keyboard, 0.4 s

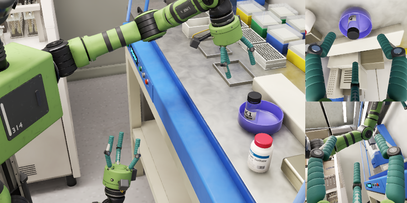R -96 720 847, 17 -87 47, 94 1 -33, 76. L 235 544 954, 34 94 -5, -35 18 92, 82. Camera 742, -1 57 82, 100 1 0

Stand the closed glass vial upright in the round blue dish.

esc
